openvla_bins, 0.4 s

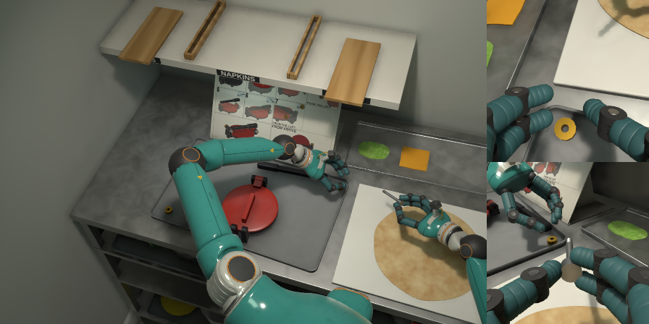R 437 116 1475, -53 -41 74, 81 -50 30, 7, tips 0 -13 145, 12 10 146, -12 13 147. L 297 50 1605, 79 39 48, -14 87 -47, 24, tips 0 21 145, 12 -20 146, -12 -20 146. Base. Camera 1374, -7 -62 -78

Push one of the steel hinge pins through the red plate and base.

128 128 128 128 128 128 0 128 127 128 128 128 128 128 130 129 127 127 131 140 126 139 54 128 128 128 128 128 128 128 128 128 128 128 128
